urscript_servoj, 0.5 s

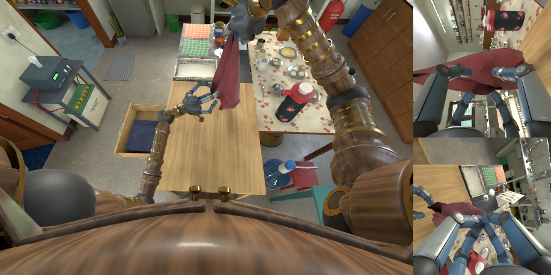R joints 36 67 -60 120 43 -98 120, 763 -91 715, 68 18 -71, 43 -88 19, 5, tips 0 -10 175, 12 -3 176, 3 15 174, -10 0 175. L joints -57 -6 50 110 72 -48 -19, 677 -6 431, 61 -79 -9, -60 -38 -71, 70, tips 0 45 179, 45 0 179, 0 -44 179, -45 0 179. Torso joints 538. Base. Camera 99 1 1077, 44 2 -90, 4 -100 0
servoj([0.6198, 1.1689, -1.0441, 2.0986, 0.7588, -1.7190, 2.0911]) # right
rq_move(248) # right
set_thumb([0.000, -0.010, 0.175]) # right
set_index([0.012, -0.003, 0.176]) # right
set_middle([0.003, 0.015, 0.174]) # right
set_ring([-0.010, 0.000, 0.175]) # right
servoj([-0.9983, -0.1026, 0.8727, 1.9162, 1.2648, -0.8357, -0.3250]) # left
rq_move(164) # left
set_thumb([0.000, 0.045, 0.179]) # left
set_index([0.045, 0.000, 0.179]) # left
set_middle([0.000, -0.044, 0.179]) # left
set_ring([-0.045, 0.000, 0.179]) # left
set_torso([0.538])
set_base([0.000, 0.000, 0.0000])

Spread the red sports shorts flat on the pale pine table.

servoj([0.6200, 1.1692, -1.0439, 2.1004, 0.7577, -1.7194, 2.0920]) # right
rq_move(255) # right
set_thumb([0.000, 0.002, 0.167]) # right
set_index([-0.011, 0.000, 0.161]) # right
set_middle([0.000, -0.005, 0.162]) # right
set_ring([0.011, 0.000, 0.160]) # right
set_thumb([0.000, 0.044, 0.179]) # left
set_middle([0.000, -0.045, 0.179]) # left
set_base([0.000, 0.000, 0.0002])
